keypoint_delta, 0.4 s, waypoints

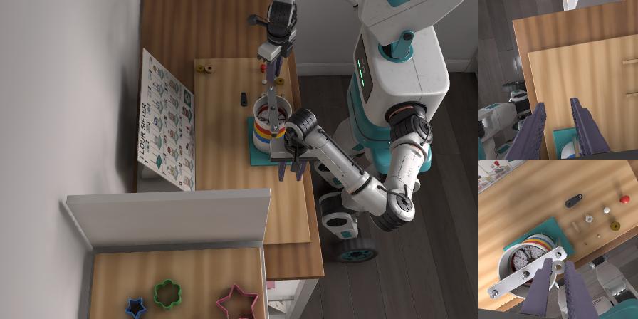R 135 1288 1055, 0 100 0, 61 0 79, 19. L 172 1299 706, 1 100 0, -100 1 -4, 38. Base. Camera 1569, 2 86 50, 100 -2 0

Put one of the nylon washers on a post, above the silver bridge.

R500512501511499514488499483 L500500500 B500500500
